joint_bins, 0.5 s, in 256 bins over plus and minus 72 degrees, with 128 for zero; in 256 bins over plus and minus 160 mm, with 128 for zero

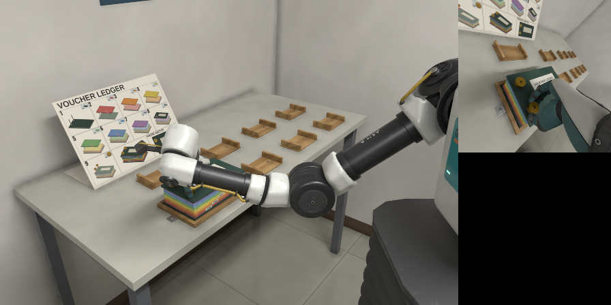R joints 45 2 63 -37 -104 83, 569 -356 90, 0 0 -100, -8 -100 0, 18, tips 9 31 123, 25 63 125, 7 66 125, -10 41 57, -21 40 52. Torso joints 333. Base. Camera 403 518 651, 6 -89 -45, -100 -5 -2

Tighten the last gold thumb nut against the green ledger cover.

118 131 153 136 138 88 123 121 98 133 130 150 131 129 152 132 129 127 129 128 127 130 128 128 128 128
